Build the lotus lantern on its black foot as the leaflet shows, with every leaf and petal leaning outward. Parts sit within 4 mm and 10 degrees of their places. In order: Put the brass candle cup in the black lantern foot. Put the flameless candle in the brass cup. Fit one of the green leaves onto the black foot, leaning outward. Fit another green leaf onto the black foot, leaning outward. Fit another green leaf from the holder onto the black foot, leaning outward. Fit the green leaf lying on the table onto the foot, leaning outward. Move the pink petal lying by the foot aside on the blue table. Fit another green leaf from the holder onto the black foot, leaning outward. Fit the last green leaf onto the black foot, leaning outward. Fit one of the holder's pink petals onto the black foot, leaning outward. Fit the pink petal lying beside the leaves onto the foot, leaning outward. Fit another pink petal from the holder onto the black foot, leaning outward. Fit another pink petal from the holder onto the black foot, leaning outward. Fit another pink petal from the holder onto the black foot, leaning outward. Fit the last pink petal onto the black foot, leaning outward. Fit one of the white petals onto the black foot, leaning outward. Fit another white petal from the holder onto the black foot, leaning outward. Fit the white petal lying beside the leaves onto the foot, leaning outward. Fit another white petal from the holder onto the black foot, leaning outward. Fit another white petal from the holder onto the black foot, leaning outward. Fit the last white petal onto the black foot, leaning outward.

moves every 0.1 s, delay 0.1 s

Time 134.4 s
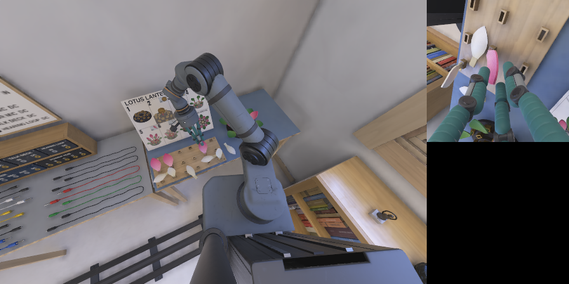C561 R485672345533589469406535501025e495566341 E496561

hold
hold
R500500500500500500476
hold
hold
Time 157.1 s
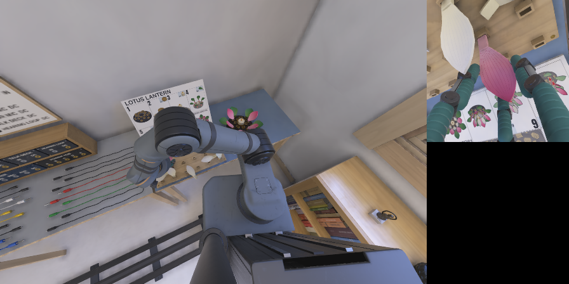C561 R442672323494584553415524453053e482565292 E496561

R518470515500504500500
R530466524500506500500
R539465531500507500500
R546468535501508499500
R549473538501508499500
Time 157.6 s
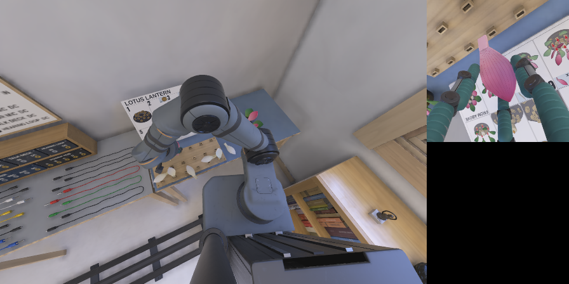C561 R456655334498585553411523460053e497552299 E496561

R550477539501508499500
R552482540501508499500
R553485541502507499500
R553489541502507499500
R554493540501508499500
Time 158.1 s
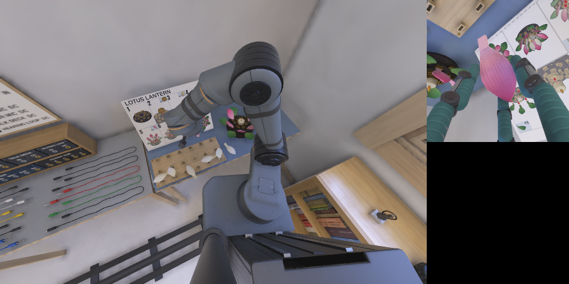C561 R484644356505584554407524472052e521543308 E496561

R554497541501508500500
R554501541502507500500
R554505541502507500500
R553509540502507500500
R552513540503507500500
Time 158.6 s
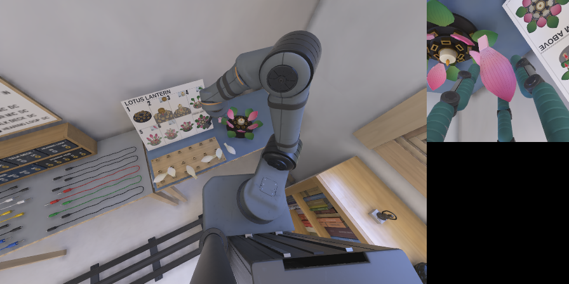C561 R513644378513583554404525486052e538541315 E496561

R552517539503507500500
R550522538503507500500
R547527537503507500500
R539531532503506500500
R530531524502505501500
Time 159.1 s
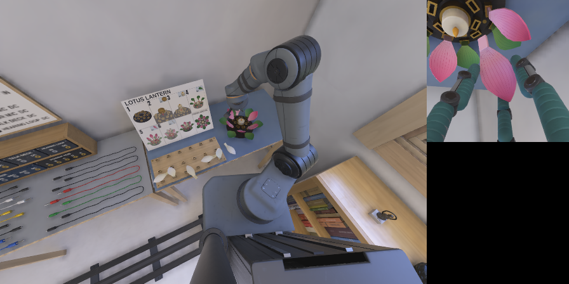C561 R541656399521581555403525500052e545548327 E496561

R519526515502503501500
R508520507
R501512502501500500500
hold
hold
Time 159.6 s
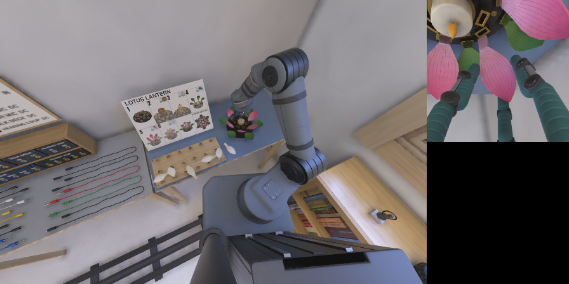C561 R548667405523580556403524504052e547558336 E496561

hold
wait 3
R499500501
hold
hold
hold
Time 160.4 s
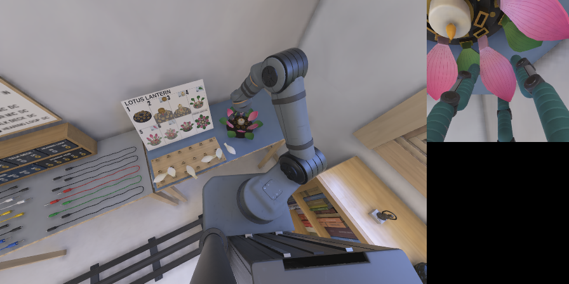C561 R548667405522580556403524504052e547558336 E496561

R500503499
R500505499
R500505500
R500505500
R500505500
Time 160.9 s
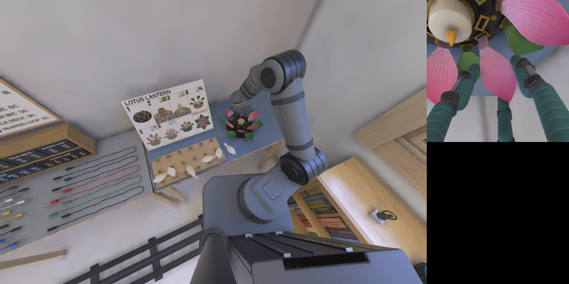C561 R548669405523580556403524504052e547560336 E496561

R500504500
R500502500
hold
hold
R500504500498499500500
R499507501496499500514
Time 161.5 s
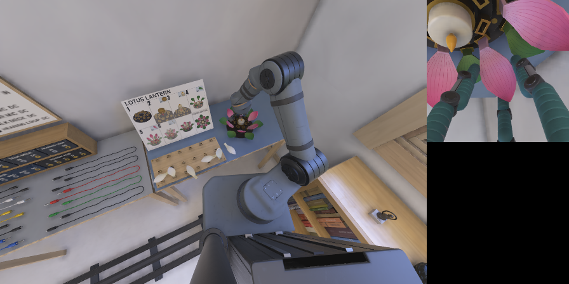C561 R548671405522580555403524504052e546561337 E496561

R500506501
R500502501
hold
hold
hold
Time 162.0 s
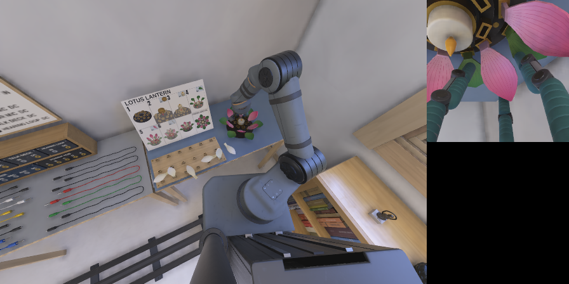C561 R547673405522582553403524502067e546561339 E496561

R498494496
R496487491
R492480485
R488476481499501500500
R478476473496502500500
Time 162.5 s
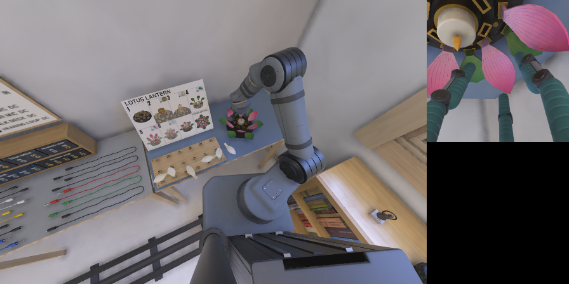C561 R546667401522582553403524502067e546557335 E496561

R467478465493502500493
R458481460491502500500
R455484458490503501487
R453488458491503501500
R453490457491503500493
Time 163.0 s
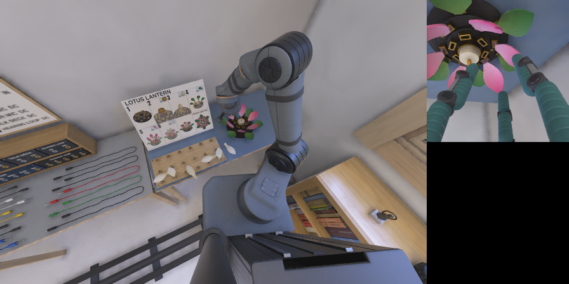C561 R525655381522588542403523503053e535544323 E496561

R452492457491503500500
R451493457491503500491
R451495458491503501500
R451497457491503501492
R452499457491503500500
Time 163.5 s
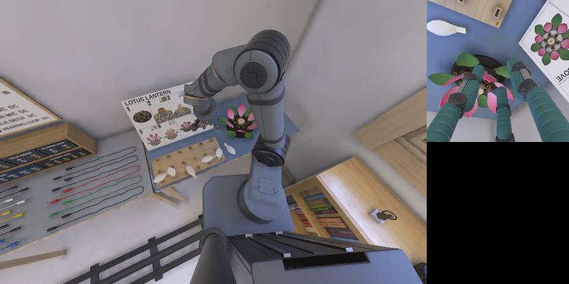C561 R502651360523593529403523504041e524543319 E496561

R451500457491502500492
R451501457491502501500
R451503457491503501492
R451505457491503501500
R451507458491503501500
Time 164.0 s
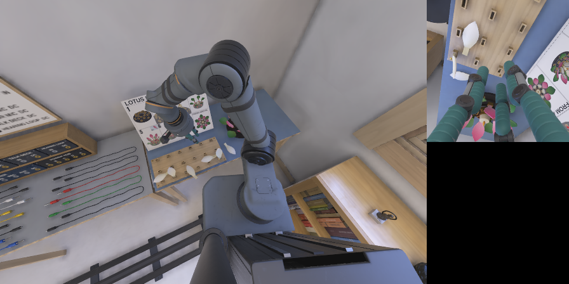C561 R476651337524596513403523505026e505546315 E496561

R453510458491503501500
R455513458491503501500
R460516462492503501500
R467517468493502501500
R478517478495502501500
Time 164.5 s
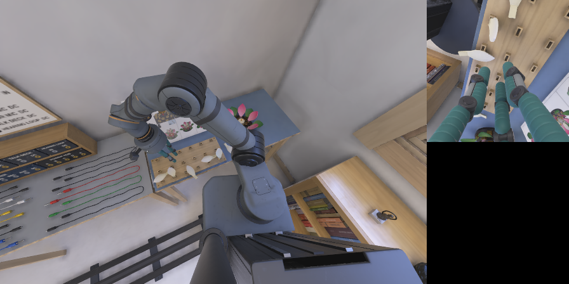C561 R452657314524597497403524507024e484554310 E496561

R489516487497501501500
R496510495
R499504499499500501500
hold
hold
